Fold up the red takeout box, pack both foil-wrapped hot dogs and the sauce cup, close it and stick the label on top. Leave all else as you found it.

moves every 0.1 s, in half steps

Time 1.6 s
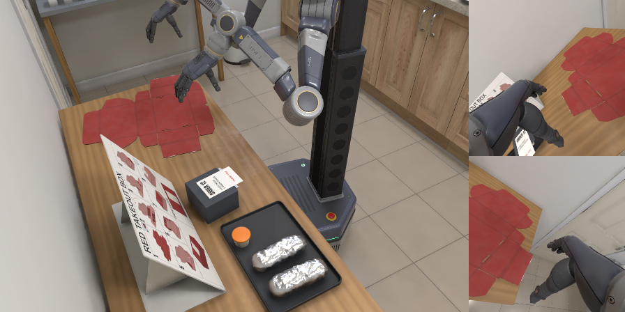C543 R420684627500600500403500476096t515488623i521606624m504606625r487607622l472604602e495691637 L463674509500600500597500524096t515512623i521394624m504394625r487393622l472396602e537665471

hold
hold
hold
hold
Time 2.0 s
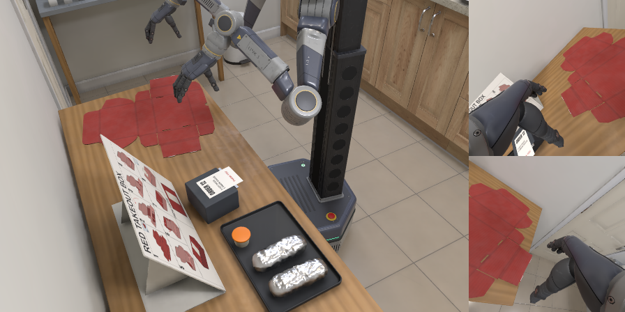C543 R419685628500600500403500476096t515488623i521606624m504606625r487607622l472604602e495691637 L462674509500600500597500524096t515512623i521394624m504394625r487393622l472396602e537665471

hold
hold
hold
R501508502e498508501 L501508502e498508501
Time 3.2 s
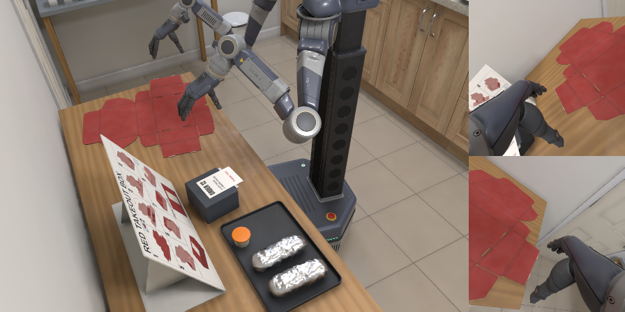C543 R419703628500600500403500476096t515488623i521606624m504606625r487607622l472604602e496707637 L462692509500600500597500524096t515512623i521394624m504394625r487393622l472396602e538682472

Le492512497
R503500501 L503500501
hold
hold
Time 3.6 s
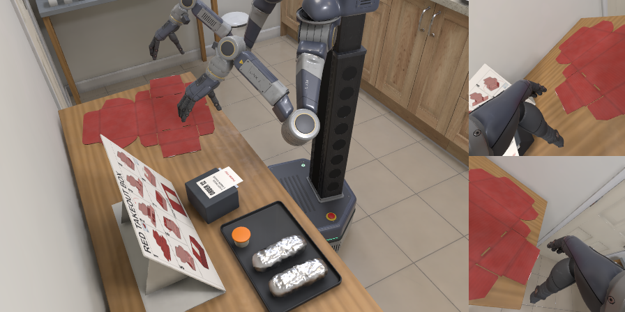C543 R419704628500600500403500476096t515488623i521606624m504606625r487607622l472604602e495709637 L462692509500600500597500524096t515512623i521394624m504394625r487393622l472396602e537684471

hold
R479500491502478495500t500505501i500495501m500494500r500494500l500496502 L466512496500522494500t500495501i500505501m500506500r500506500l500504502
R459500481507458491500t500512501i500488501m500488500r500488500l500491505 L432522489498542488500t500489501i500512501m500512500r500512500l500509505
R450500480509452490500t500508501i500488501m500488500r500488500l500492504 L418524486498548488500t500492501i500512501m500512500r500512500l500508504
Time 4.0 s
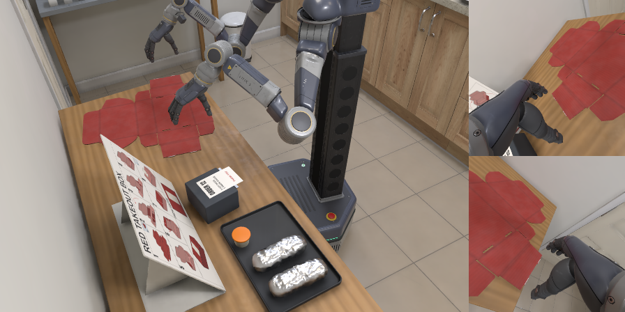C543 R414704625505600504410506457086t515496624i521597626m504598625r488598622l472599605e489706637 L453696508506600499600494504087t515505624i521403626m504402625r488402622l472401605e534682471

R450500480507450491500t500506500i500495500m500495500r500495500l500494503 L419524488498550488500t500494500i500505500m500505500r500505500l500506503
R452498482507450491500t500501500r500497500 L421524489498550488500t500499500r500503500
R455500483507450491500t500511501i500496500m500498500 L423526489498550488500t500489501i500504500m500502500r500502500e436462511
R454514481507452489500t500503500i500498500 L423538489498550490500t500497500i500502500e433466521
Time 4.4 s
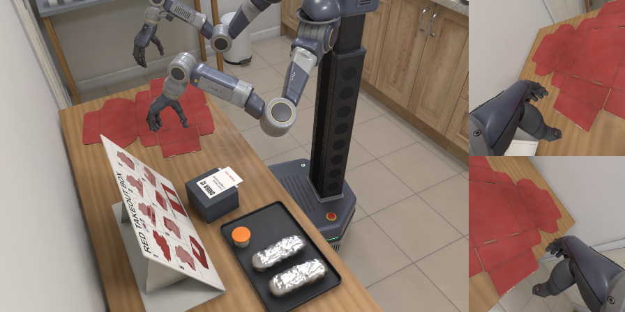C543 R404704621509599512430515430079t515500625i521594626m504595625r488594622l472595607e476695639 L438701505515599494595484471080t515500625i521406626m504405625r488406622l472405607e521674472

R456534480507454491500t500512501i500495501m500497500 L428558491498546490500t500488501i500505501m500504500e435480533
R472572487504468494500t500497499i500501500m500499500 L453586494498530494500t500503499i500499500m500501500e459508533
R490598495501486497500 L480602497499514498500e488532526
R502570499t500494499 L497568499e501526515
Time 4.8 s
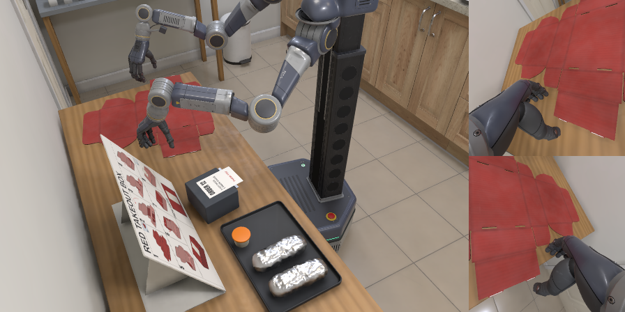C543 R397721619512598518450522416074t515503624i521592626m504593625r488593622l472594607e472691639 L426721503519598490584478450074t515498624i521408626m504408625r488407622l472406607e513675478

R504522499 L503522501
L504500500
R503498501501500502500
hold
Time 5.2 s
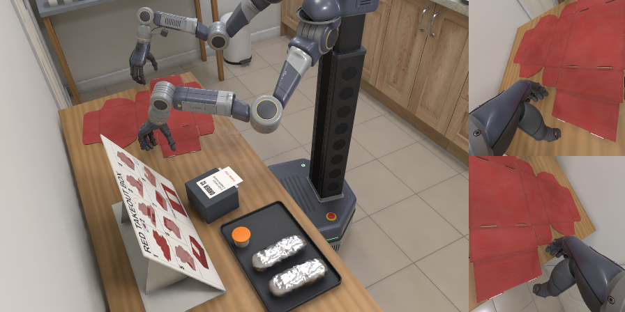C543 R397721619511598518450521416076t515502624i521592626m504593625r488593622l472594607e473692639 L427721503518598489584479450076t515499624i521408626m504408625r488407622l472406607e513676479

R503504501 L501504502
R507524502 L504524505
R510542505 L508542505500502500500
R508532505 L508530503
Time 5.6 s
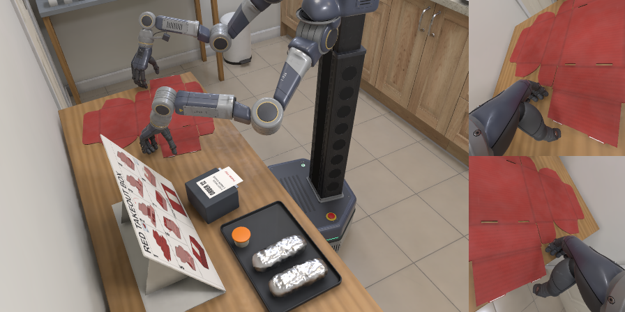C543 R398726619510598518450520416076t515501624i521592625m504592625r488593622l472594607e475694639 L427726504517598490584480449076t515499624i521408625m504408625r488407622l472406607e514679480

R506512504500500500500 L504514500
hold
R501512502
hold
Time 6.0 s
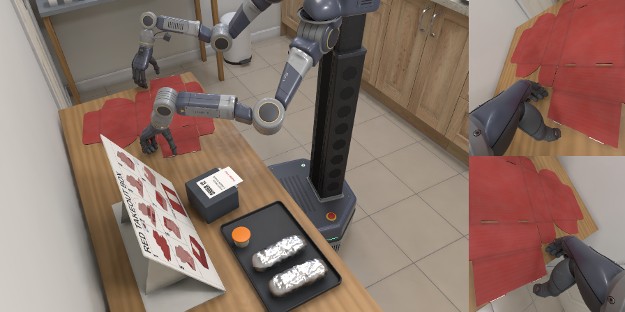C543 R398726619509598516450519416076t515501624i521592625m504592625r488593622l472594607e476695639 L427726504516598490584481449075t515499624i521409625m504409625r488407622l472406607e514679480

R504510500 L506510498497500497500m500498500
R514506492 L515504490i501498500
R525500482 L526498479
R539500474 L539498472
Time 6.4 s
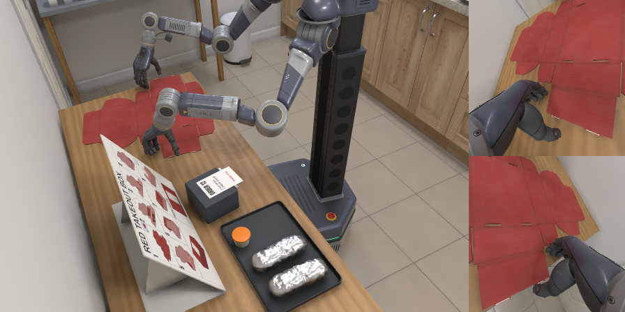C543 R401726617510598517449519416076t515501624i520592625m504592625r488593622l472594607e477696639 L430726501516598490584481449078t515499624i522406625m504407625r488407622l472406607e517680479

R549500471i501500500 L547498472i500502500
R551500470i502500500 L550500473i500502500
R549500471 L546500474i500503500m500501500
R546500474i501501500 L546500474e537504484
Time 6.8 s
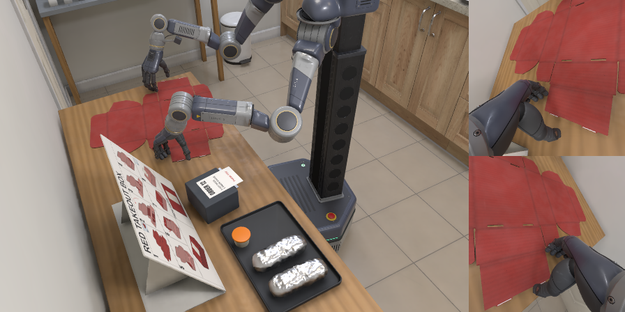C543 R411726611510598518449520416075t515501624i522591626m504592625r488593622l472594607e484702637 L440726495517598489584480450077t515499624i521408625m504407625r488407622l472406607e526683475

R542500476 L541500474
R527500486 L526498484
R511500496
hold
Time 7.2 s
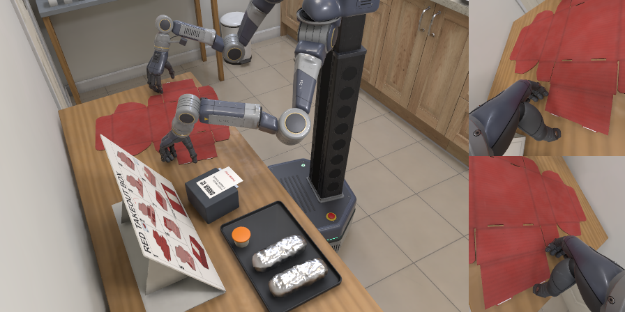C543 R416726608510598518450521416076t515501624i521592626m504592625r488593622l472594607e488705636 L445726492517598489584480450076t515499624i521409625m504408625r488407622l472406607e532684473

Li500499500
hold
L503500501
R498488501t500510500i500492500m500492500r500492500l501492502 L500488511t500507500i500493500m500493500r500493500l500495498
R493466498t500512500i499489500m500488500r500488500l501489502 L495466532t500513499i499488499m500485500r500486500l500492496
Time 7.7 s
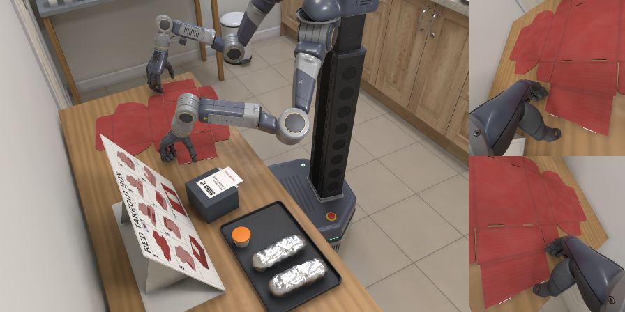C543 R416725608511598518450521416073t515503624i522591626m504591625r488592622l472593608e487704636 L445725493518598489584479450079t515500624i521406625m504407625r488406622l472405607e531684473

R489460493494496502500t500503500i499500500m500497500r500494500l500493501 L492460557i499490500m500487500l500492496
R491474486482488504500t500512500i499495500m500497500r500494500l500496500 L495476577i500494499l500493496
R491486482473482508500t500502500m500497500 L499492588i500497500
R491490482471480509500t501512499i500493499 L499496592e468500518
